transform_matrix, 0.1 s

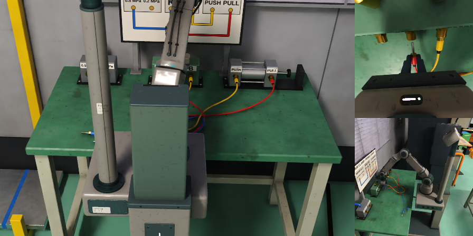R 575 -28 66, -4 -1 -100, 0 -100 1, 14. Base. Camera -1000 -41 1008, 81 0 -58, 1 -100 2
matrix: 0.999 -0.002 -0.037 0.575 -0.002 -1.000 -0.006 -0.028 -0.037 0.006 -0.999 0.066; gripper: 0.014
base: 0.000 0.000 0.000

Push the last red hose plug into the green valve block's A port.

matrix: 0.999 -0.003 -0.035 0.585 -0.003 -1.000 -0.004 -0.027 -0.035 0.004 -0.999 0.065; gripper: 0.000
